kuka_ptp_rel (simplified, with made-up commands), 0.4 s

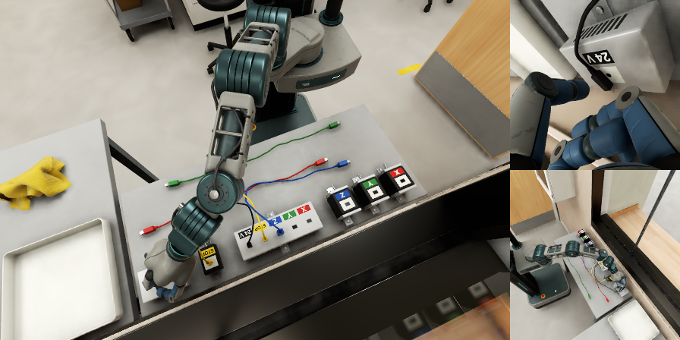R joints 60 -33 62 54 28 24 -72, 656 -577 90, 28 -64 -72, 91 41 0, 23, tips 0 -22 157, -17 0 122, 0 20 158, 23 0 94. Torso joints 517. Base. Camera 692 -316 717, -38 7 -92, 27 96 -4

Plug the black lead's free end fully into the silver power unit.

PTP_REL {A1 0.09, A2 -0.05, A3 -0.32, A4 0.16, A5 0.00, A6 0.12, A7 -0.09}
